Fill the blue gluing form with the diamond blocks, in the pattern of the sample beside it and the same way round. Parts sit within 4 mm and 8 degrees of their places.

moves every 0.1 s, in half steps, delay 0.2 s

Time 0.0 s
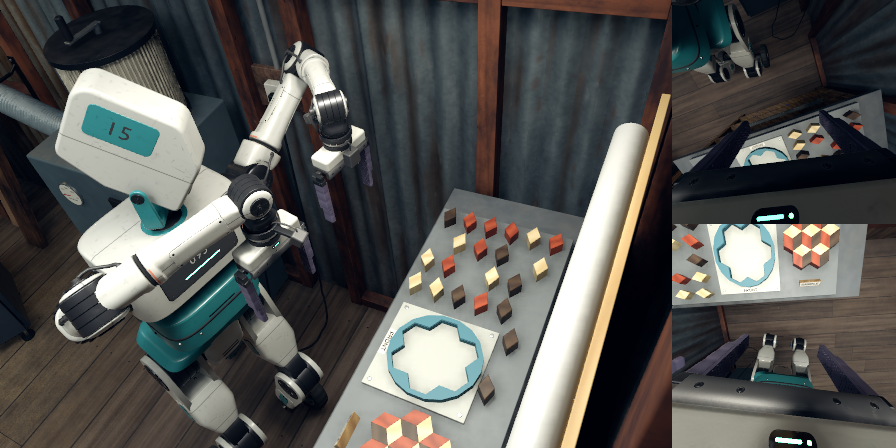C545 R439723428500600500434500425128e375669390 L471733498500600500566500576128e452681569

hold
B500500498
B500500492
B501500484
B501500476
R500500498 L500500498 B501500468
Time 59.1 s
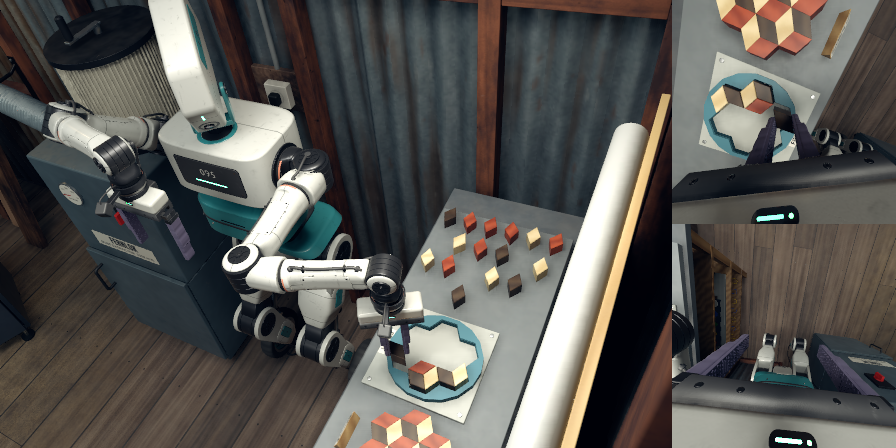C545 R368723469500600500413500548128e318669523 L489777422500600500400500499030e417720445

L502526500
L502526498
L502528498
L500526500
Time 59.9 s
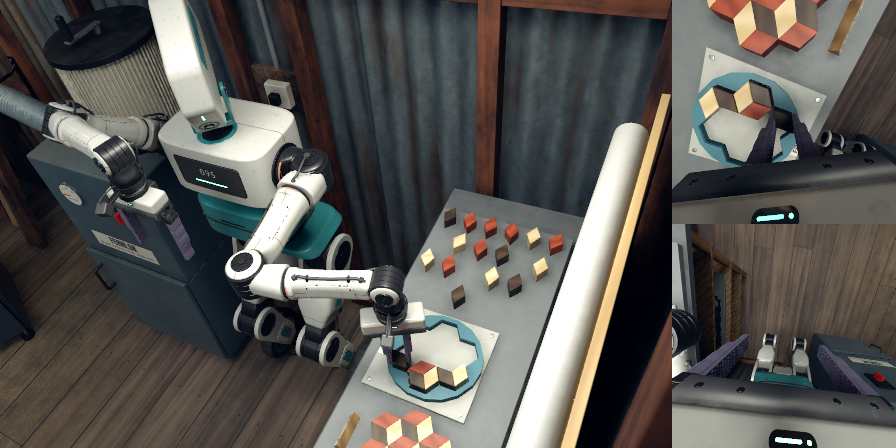C545 R368723469500600500413500549128e318669523 L489786422500600500400500499030e417725445

hold
hold
hold
hold
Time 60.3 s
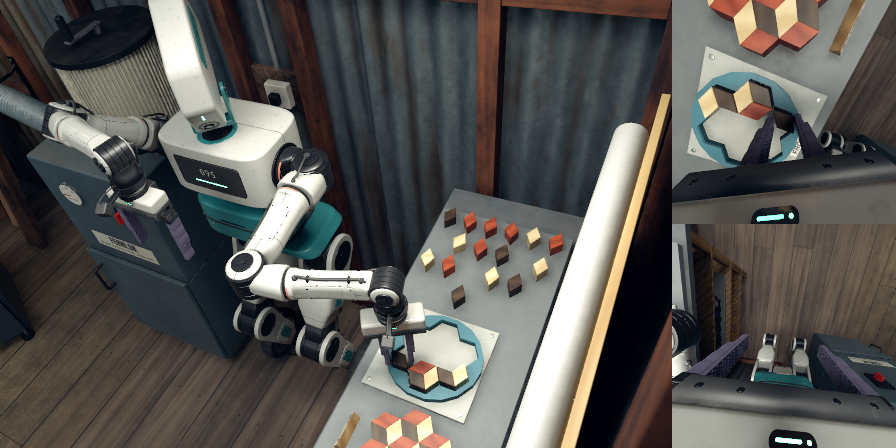C545 R368723469500600500413500549128e318669523 L489786422500600500400500498040e417725445

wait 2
L503486506500500500510
L506472517
L514474545
L523482572500498500500
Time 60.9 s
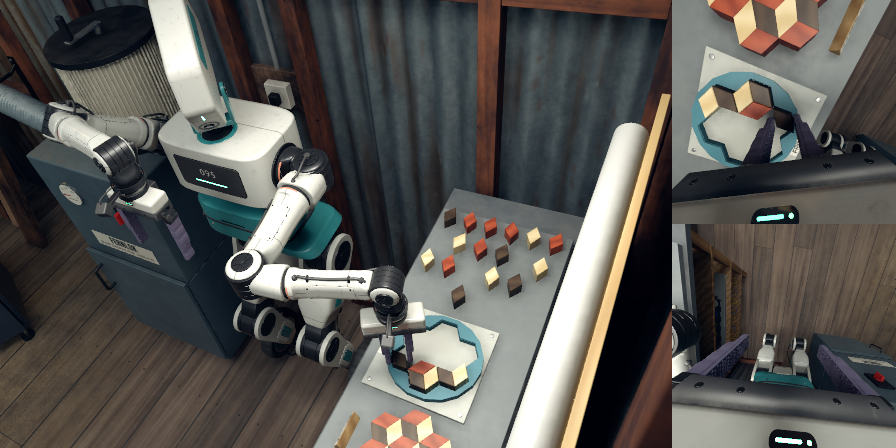C545 R368723469500600500413500549128e318669523 L489785423500600500400500498036e418725445

L529492589500496500500
L532498595500494500500e523490489
L530500595502492500500e531492488
L530500595502492500500
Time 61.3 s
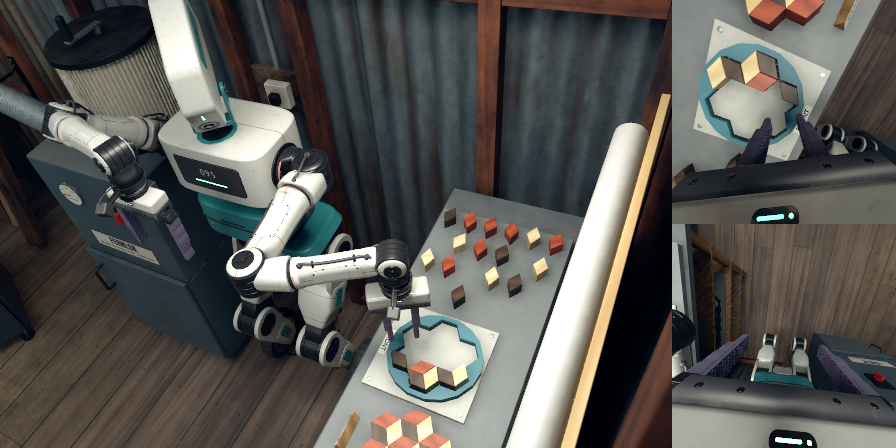C545 R368723469500600500413500548128e318669523 L494781437500600499400500497046e419723444

L532500595502494500500
L532500593502494500500
L530500595502492500500
L530500595502492500500
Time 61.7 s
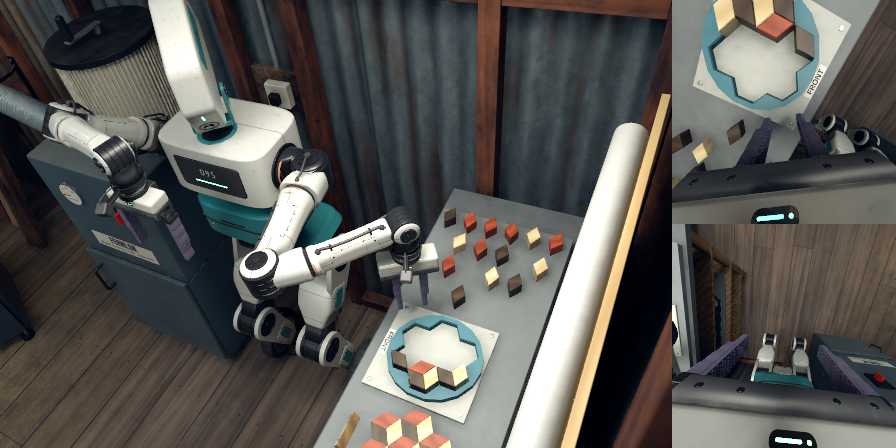C545 R368723469500600500413500548128e318669523 L501781458500600499400500491046e428722440

L532500595502494500500
L532502593502494500500
L526506583500492500500
L521508570500494500500
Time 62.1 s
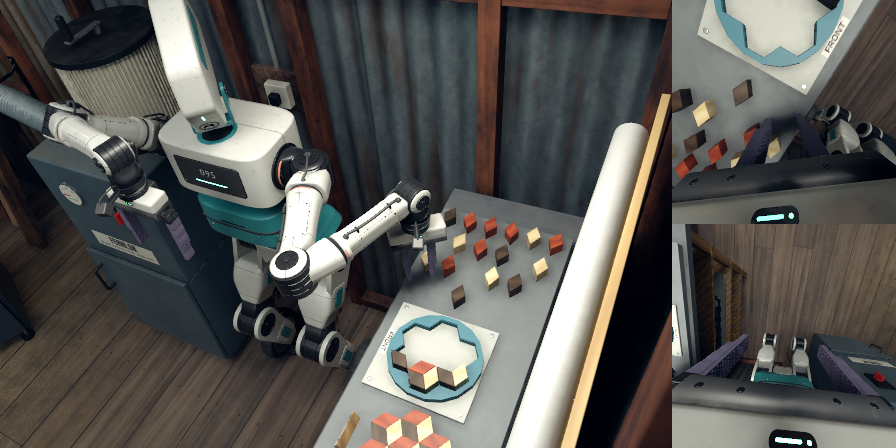C545 R368723469500600500413500549128e318669523 L508781479500600500401500486046e446720437

L514510547502496500500
L509510523502496500500
L503506508
hold
